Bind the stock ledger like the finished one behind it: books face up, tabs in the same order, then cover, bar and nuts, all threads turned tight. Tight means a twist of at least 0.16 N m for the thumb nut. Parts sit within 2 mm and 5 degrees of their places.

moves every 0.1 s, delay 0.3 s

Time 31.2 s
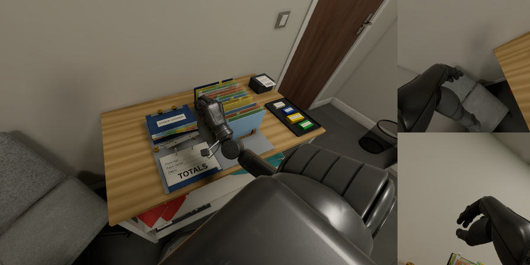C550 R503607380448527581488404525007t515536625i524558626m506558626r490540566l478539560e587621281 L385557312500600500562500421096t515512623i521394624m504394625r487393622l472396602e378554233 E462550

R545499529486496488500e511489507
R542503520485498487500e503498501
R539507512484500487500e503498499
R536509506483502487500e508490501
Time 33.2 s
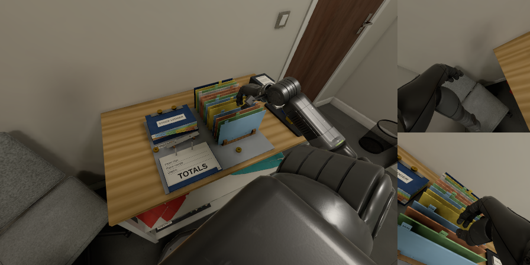C551 R549617389491597522461476589007t515536625i524558626m506558626r490540566l478539560e605600296 L385557312500600500562500421096t515512623i521394624m504394625r487393622l472396602e378554233 E462550

R498498498
R498498497
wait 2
R499498499
hold
R496496500500499501500t500505500i500494500m500495500
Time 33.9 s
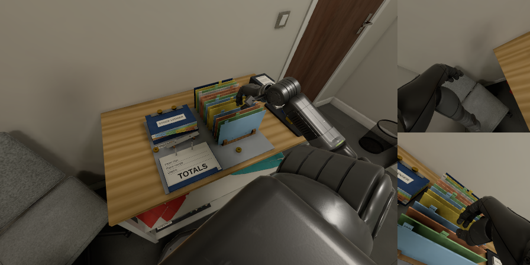C550 R548617388491597522461476589007t515536625i524558626m506558626r490540566l478539560e605600295 L385557312500600500562500421096t515512623i521394624m504394625r487393622l472396602e378554233 E462550

R488491503500499504500t500506500
R476486505499498506500t500506500i500494499m500494500
R462484505499497509500t500504499i500496499m500498499
R452486501498496510500t501509497i499494498m500496498r500500498l501501499
R445493496498496511500t501515494i498491497m500493496r500500497l501500497
R443501490498496510500t501510496i498494498m500495498r500500497l501501497
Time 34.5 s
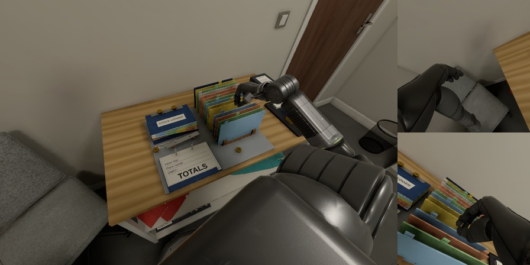C550 R542613390485597521461475588000t515541625i524552626m506552626r490540566l478539560e603599301 L385557312500600500562500421096t515512623i521394624m504394625r487393622l472396602e378554233 E462550

R443508485498497509500t500502499i499498499m500499500r500500497l501500497
R445512481498497507500t500502499r500500497l500500498
R446516478498497506500l500500498
R448518476498498504500r500501498l500501499
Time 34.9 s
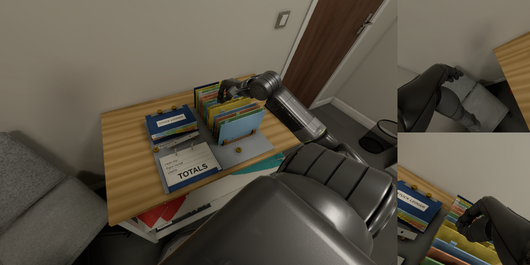C551 R523611389472594517460472587000t515544624i524550625m507551624r490540563l479539557e599601307 L385557312500600500562500421096t515512623i521394624m504394625r487393622l472396602e378554233 E462550

R450521474498498503500
R453522472498499501500
R455524470497499500500r499500500
R456524467497499498500
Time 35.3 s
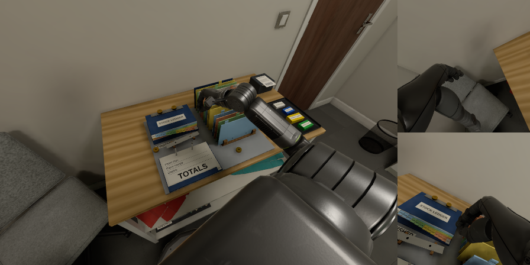C551 R502618381464592513459472587000t515542624i524550625m506551625r490540560l479540555e588609310 L385557312500600500562500421096t515512623i521394624m504394625r487393622l472396602e378554233 E462550

R458526465498499497500
R460527463498500495500
R463528460497501494500
R466527458497501493500
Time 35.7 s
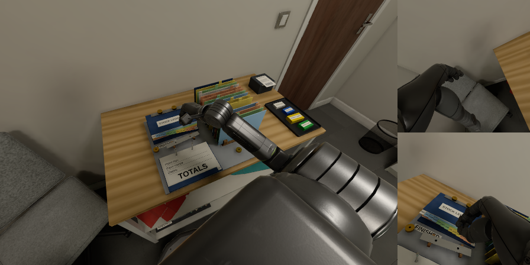C551 R481629368465593509458476587000t515542624i524550625m506551625r490541560l479540555e571621307 L385557312500600500562500421096t515512623i521394624m504394625r487393622l472396602e378554233 E462550

R470527455497501492500
R475526453497502490500
R481525450497503488500
R487523448497503487500e475510477
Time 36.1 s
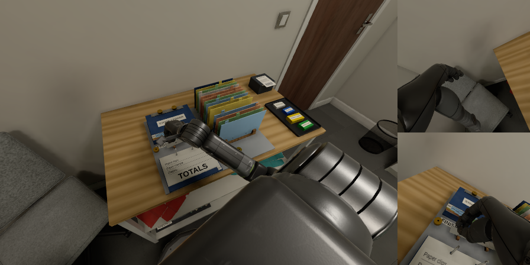C550 R467640352473596506457482588000t515542624i524550625m506551625r490541560l479540555e558629299 L385557312500600500562500421096t515512623i521394624m504394625r487393622l472396602e378554233 E462550

R494520450497503488500e483506484
R500516454497502489500e490502494
R505510464498502491500e494501496
R506505476498501494500
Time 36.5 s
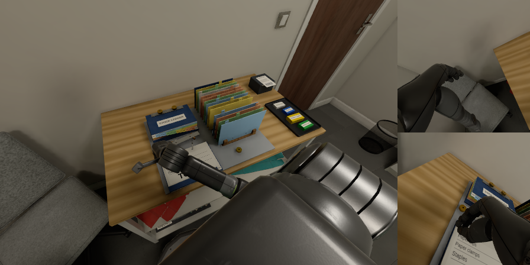C550 R461649335486599503458491590000t515542624i524550625m506551625r490541560l479540555e549632292 L385557312500600500562500421096t515512623i521394624m504394625r487393622l472396602e378554233 E462550

R504502488499501497500
hold
hold
hold
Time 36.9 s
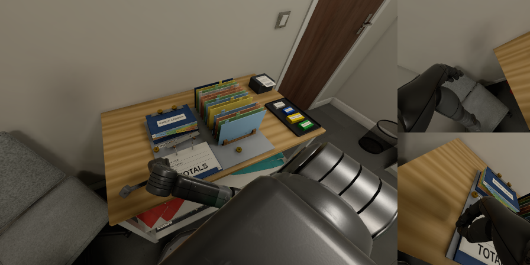C550 R462654320499600501460499592000t515542624i524550625m506551625r490541560l479540555e547633289 L385557312500600500562500421096t515512623i521394624m504394625r487393622l472396602e378554233 E462550

hold
hold
R502500501
R503500501
hold
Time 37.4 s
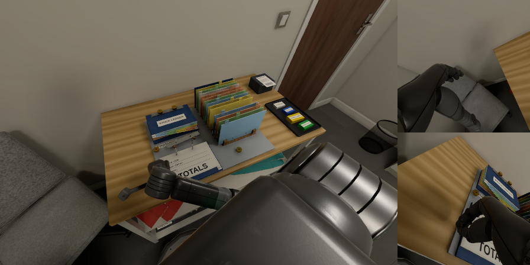C550 R462654319500600500460500592000t515542624i524550625m506551625r490541560l479540555e546633288 L385557312500600500562500421096t515512623i521394624m504394625r487393622l472396602e378554233 E462550

hold
hold
R501508499
R501516499
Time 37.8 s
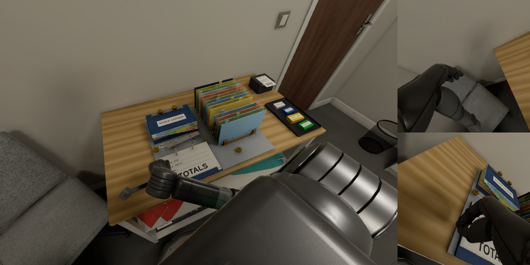C550 R463654320500600500460500592000t515542624i524550625m506551625r490541560l479540555e547633288 L385557312500600500562500421096t515512623i521394624m504394625r487393622l472396602e378554233 E462550

R502518500
R502512500
R503505501
R504501501
R504499502
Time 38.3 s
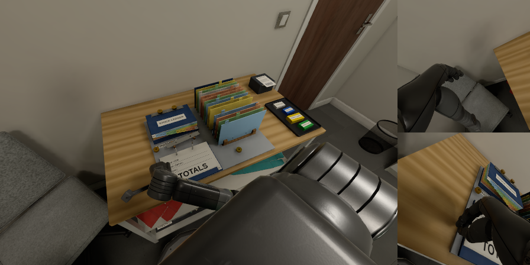C550 R463659320500600500460500592000t515542624i524550625m506551625r490541560l479540555e549633287 L385557312500600500562500421096t515512623i521394624m504394625r487393622l472396602e378554233 E462550

R504499501
hold
R501499500
R498495499
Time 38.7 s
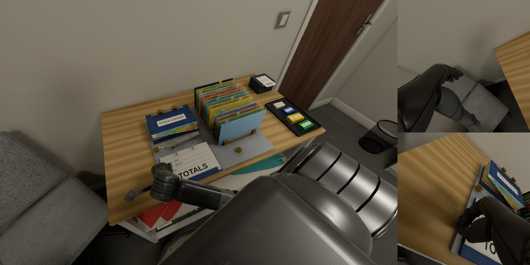C550 R464661320500600500460500592000t515542624i524550625m506551625r490541560l479540555e550633287 L385557312500600500562500421096t515512623i521394624m504394625r487393622l472396602e378554233 E462550

R496489498
R496484498
R497482499
R499487499
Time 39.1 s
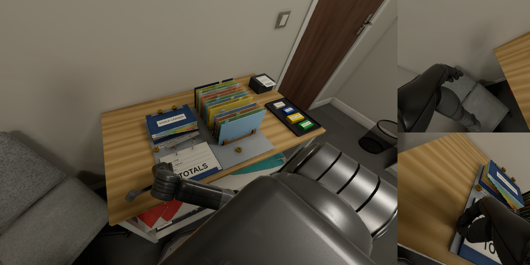C550 R464660320500600500460500592000t515542624i524550625m506551625r490541560l479540555e550633287 L385557312500600500562500421096t515512623i521394624m504394625r487393622l472396602e378554233 E462550

hold
hold
hold
R500494511t500503499i499499499m500500499r500500501
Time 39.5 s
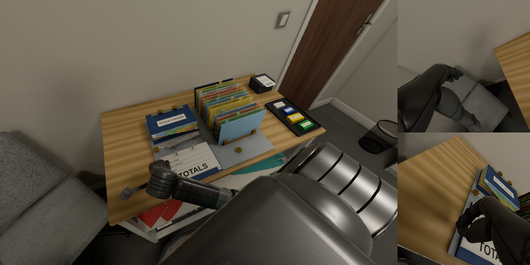C550 R463654320500600500460499592000t515542624i524550625m506551625r490541560l479540555e547633288 L385557312500600500562500421096t515512623i521394624m504394625r487393622l472396602e378554233 E462550

R500487522501500502500t500499500i500502500m500502500r500500502l500500502e499496516
R501480536503500503500t500495500i500506500m500505500r500500504
R504476543504500504500t500493500i500506500m500506500
R508473549504500505500l500500502
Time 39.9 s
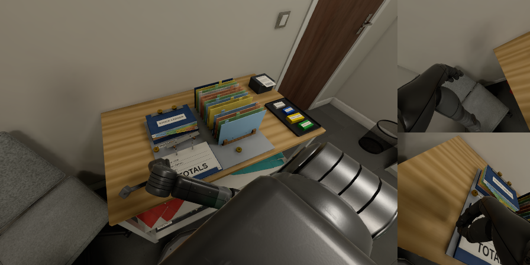C550 R462653322500600500460499592000t515542624i524551625m506552625r490541561l479540555e546633288 L385557312500600500562500421096t515512623i521394624m504394625r487393622l472396602e378554233 E462550

R513470551503500505500m500502501r500500502
R518470550503500504500
R522470548504500504500
R527471545504500504500l501499501e522486525
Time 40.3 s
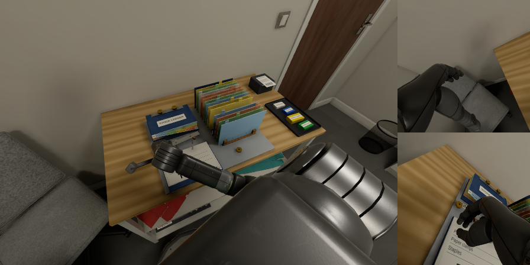C550 R465643342493600505460492591007t515536624i524557625m506558625r490541565l478540558e548630301 L385557312500600500562500421096t515512623i521394624m504394625r487393622l472396602e378554233 E462550

R531471545503500504500
R535473543503500503500
R538474540503500503500
R541476537503500503500l500500501
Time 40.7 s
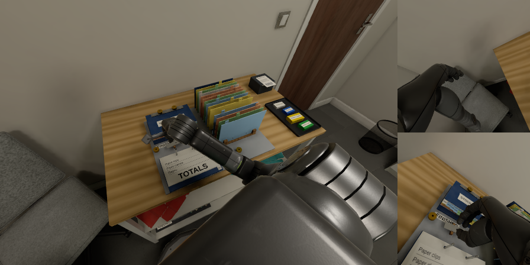C550 R474631361488599510461486591007t515535624i524558625m506558626r490541566l479540559e556624310 L385557312500600500562500421096t515512623i521394624m504394625r487393622l472396602e378554233 E462550

R544476535503500503500
R547478532504500503500
R549479530504500503500
R552481527503501503500
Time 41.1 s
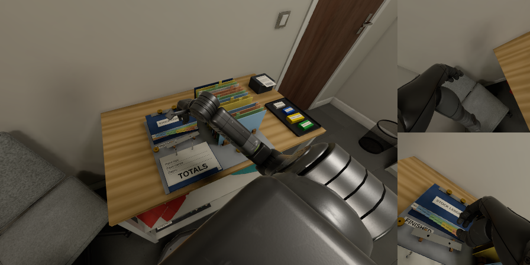C551 R490622376484598513461481590007t515535624i524558625m506558626r490541566l478539560e568618315 L385557312500600500562500421096t515512623i521394624m504394625r487393622l472396602e378554233 E462550

R553483524503501502500
R556486520504501502500
R556489516504500501500
R558493511504500500500
